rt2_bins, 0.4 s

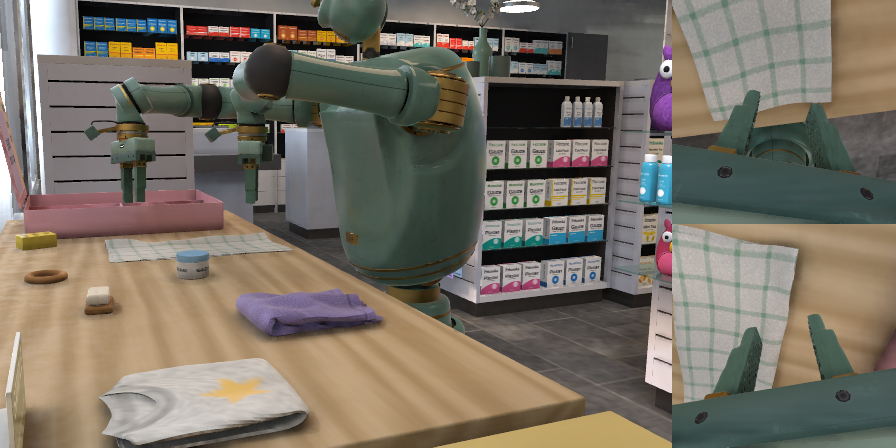R 597 -165 105, 4 14 -99, 35 -93 -12, 43. L 360 -86 104, 2 0 -100, -40 -92 0, 43. Base. Camera 794 1306 267, -41 -90 -15, -91 41 1

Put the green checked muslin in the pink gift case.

0 112 123 140 123 123 183 155 148 161 139 123 128 73 156 128 128 128
